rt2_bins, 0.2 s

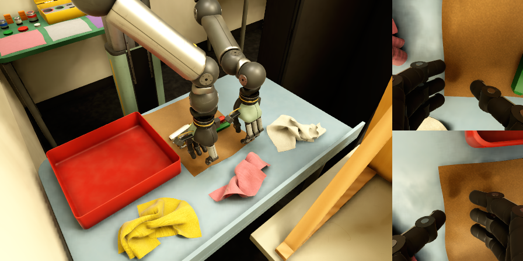R 536 -98 46, 0 0 -100, -100 0 0, 28, tips 0 -23 145, 23 22 147, 0 22 147, -23 22 147. L 539 74 48, 0 0 -100, -100 -1 0, 29, tips 0 24 145, 23 -23 146, 0 -23 146, -23 -22 146. Base. Camera 974 -440 714, -58 41 -70, 60 80 -2

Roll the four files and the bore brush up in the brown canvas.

0 125 128 119 126 128 130 199 128 128 128 128 128 128 128 128 128 128 128 128 125 128 119 128 128 128 198 128 128 128 128 128 128 128 128 128 128 128 128 128 128 128
